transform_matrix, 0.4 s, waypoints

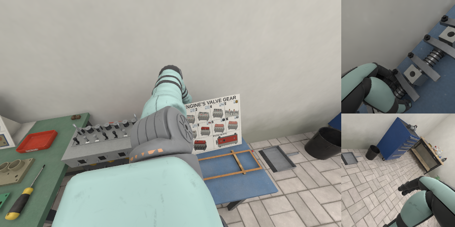R 455 -326 1119, 0 0 -100, 98 21 0, 81, tips 13 -10 103, 18 89 104, 3 90 105. L 225 715 727, -2 -29 -96, -5 -95 29, 25, tips 13 -21 104, 18 -58 105, 3 -59 105. Base. Head 79 43. Camera 56 82 1405, 7 71 -70, 98 -19 -9
right matrix: -0.212 0.977 0.001 0.455 0.977 0.212 -0.003 -0.326 -0.004 0.000 -1.000 1.119; gripper: 0.081; thumb: 0.013 -0.010 0.103; index: 0.018 0.089 0.104; middle: 0.003 0.090 0.105
left matrix: 0.999 -0.045 -0.015 0.225 -0.048 -0.955 -0.293 0.715 -0.001 0.293 -0.956 0.727; gripper: 0.025; thumb: 0.013 -0.021 0.104; index: 0.018 -0.058 0.105; middle: 0.003 -0.059 0.105
base: 0.000 0.000 0.000
head: 1.378 0.755

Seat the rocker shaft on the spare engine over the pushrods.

right middle: 0.003 0.089 0.105
left matrix: 0.999 -0.045 -0.015 0.225 -0.048 -0.955 -0.293 0.713 -0.001 0.293 -0.956 0.721; gripper: 0.014; thumb: 0.013 -0.026 0.104; index: 0.018 -0.051 0.105; middle: 0.003 -0.053 0.105
base: 0.000 0.000 -0.001
